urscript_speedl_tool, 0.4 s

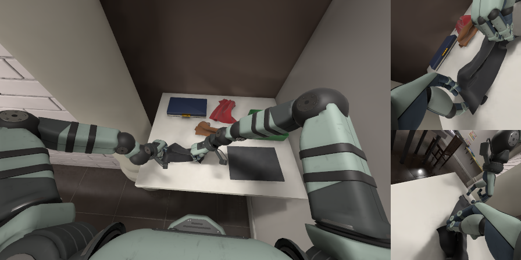R 11 644 297, -1 100 1, -100 -1 3, 0, tips 16 39 105, 22 46 107, 5 39 105, -9 36 47. L -153 639 317, 0 100 0, -24 0 -97, 24, tips 13 -21 104, 20 -58 105, 5 -58 105, -8 -34 56. Base. Head 5 54. Camera 670, 0 81 58, 100 0 0

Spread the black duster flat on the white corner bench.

speedl(in_tool([0.000, 0.000, 0.000, 0.00, 0.00, 0.00]), a=5) # right
rq_move(255) # right
set_thumb([0.000, 0.000, 0.000]) # right
set_index([0.000, 0.000, 0.000]) # right
set_middle([0.000, 0.000, 0.000]) # right
set_ring([0.000, 0.000, 0.000]) # right
speedl(in_tool([-0.002, 0.012, 0.018, 0.00, 0.00, -0.13]), a=5) # left
rq_move(177) # left
set_thumb([0.000, 0.000, 0.000]) # left
set_index([0.000, 0.000, 0.000]) # left
set_middle([0.000, 0.000, 0.000]) # left
set_ring([0.000, 0.000, 0.000]) # left
set_base([0.000, 0.000, 0.000])
set_head([0.00, 0.00])
